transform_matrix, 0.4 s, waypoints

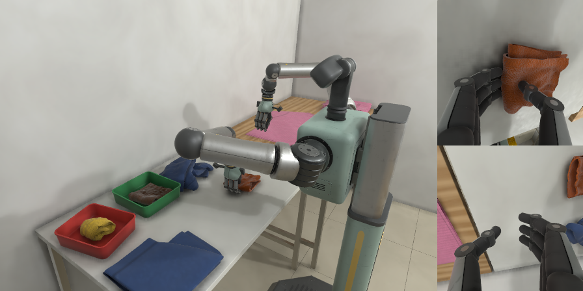R 491 -346 187, 1 8 -100, 9 99 8, 32, tips 0 -26 145, 23 23 147, 0 24 146, -23 23 147. L 434 22 25, 5 -37 -93, 10 -92 37, 28, tips 0 24 145, 23 -22 146, 0 -22 147, -23 -22 146. Base. Camera -181 1050 764, 52 -75 -41, -82 -57 0
right matrix: -0.996 0.086 0.011 0.491 0.087 0.993 0.084 -0.346 -0.004 0.084 -0.996 0.187; gripper: 0.032; thumb: 0.000 -0.026 0.145; index: 0.023 0.023 0.147; middle: 0.000 0.024 0.146; ring: -0.023 0.023 0.147
left matrix: 0.994 0.101 0.048 0.434 0.112 -0.922 -0.370 0.022 0.007 0.373 -0.928 0.025; gripper: 0.028; thumb: 0.000 0.024 0.145; index: 0.023 -0.022 0.146; middle: 0.000 -0.022 0.147; ring: -0.023 -0.022 0.146
base: 0.000 0.000 0.000

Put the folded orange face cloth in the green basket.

right matrix: -0.996 0.086 0.011 0.491 0.087 0.993 0.083 -0.346 -0.004 0.084 -0.996 0.187; thumb: 0.000 -0.025 0.145; index: 0.023 0.024 0.147
left matrix: 0.994 0.101 0.049 0.433 0.112 -0.922 -0.371 0.022 0.008 0.374 -0.927 0.025; gripper: 0.003; thumb: 0.000 0.008 0.143; index: 0.023 -0.014 0.146; middle: 0.000 -0.012 0.145; ring: -0.023 -0.014 0.146
